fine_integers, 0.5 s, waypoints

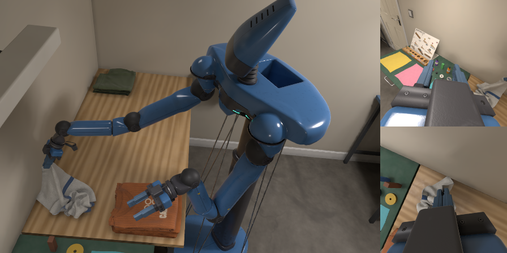R 802 -394 240, 50 4 -87, 7 -100 0, 5. L 578 189 512, 96 0 -28, 1 -100 0, 49. Base. Camera 802 796 1479, -42 -62 -66, -87 48 10
80152,-39369,24032,-30135,-1061,-8091,502,57790,18933,51188,-25086,-93,-18887,4870,0,0,0

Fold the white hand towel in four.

80104,-39368,26644,-30138,-1064,-8074,652,57713,18919,53775,-25085,-92,-18890,4870,4,10,4
